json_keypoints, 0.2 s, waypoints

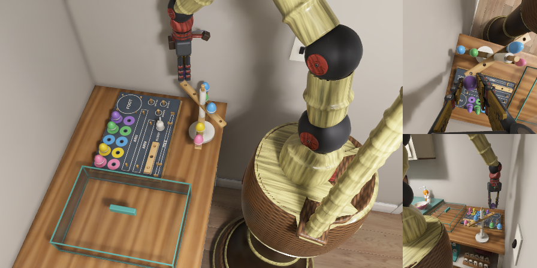R 532 -253 282, 1 0 -100, -49 87 -1, 34. Base. Camera 147 593 1236, 19 -53 -83, -93 -35 1
{"arm": {"points": [531.1, -253.2, 401.7, 545.3, -276.9, 281.8, 519.1, -229.9, 281.5]}, "base": [0.0, 0.0, 0.000]}

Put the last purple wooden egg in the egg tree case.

{"arm": {"points": [554.9, -239.9, 402.3, 566.0, -259.1, 282.3, 544.6, -220.7, 282.3]}, "base": [0.1, -0.1, 0.000]}
